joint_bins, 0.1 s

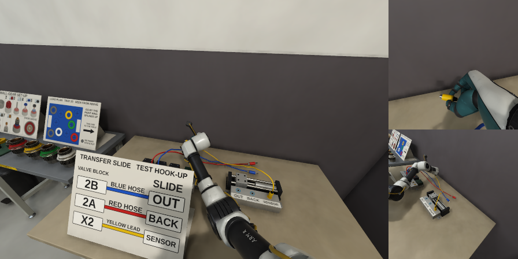R joints 43 15 66 -7 -53 82, 714 -413 82, 67 26 -70, 36 -93 0, 5, tips 15 32 124, 16 58 126, 6 45 63, -10 42 56, -22 42 51. Torso joints 329. Base. Head -31 28. Camera 95 -52 594, 73 -46 -51, -52 -85 2

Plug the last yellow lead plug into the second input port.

128 127 125 127 130 128 0 128 128 128 128 128 128 128 128 128 128 128 128 128 128 128 135 128 128 128 128 128
